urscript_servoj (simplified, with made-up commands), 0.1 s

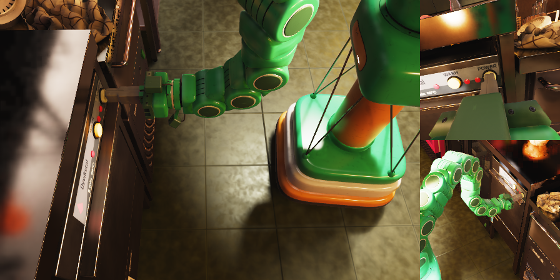R joints -32 21 -4 31 32 -31 7, 757 285 820, 99 11 0, 11 -99 0, 0. Camera 511 702 1399, 3 -49 -87, -100 -9 1
servoj([-0.5550, 0.3645, -0.0666, 0.5403, 0.5606, -0.5456, 0.1167])
rq_move(255)

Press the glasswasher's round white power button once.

servoj([-0.5484, 0.3658, -0.0694, 0.5362, 0.5585, -0.5419, 0.1120])
